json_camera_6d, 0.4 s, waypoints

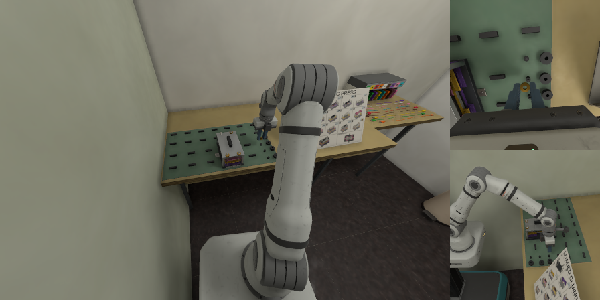R 201 -71 827, 0 70 72, 98 -14 14, 19. Camera 1456, 0 -70 -72
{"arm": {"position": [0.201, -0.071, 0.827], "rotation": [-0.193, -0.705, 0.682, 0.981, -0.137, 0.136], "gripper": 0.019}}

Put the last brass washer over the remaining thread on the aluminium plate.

{"arm": {"position": [0.121, -0.110, 0.789], "rotation": [-0.204, -0.702, 0.682, 0.979, -0.145, 0.143], "gripper": 0.013}}
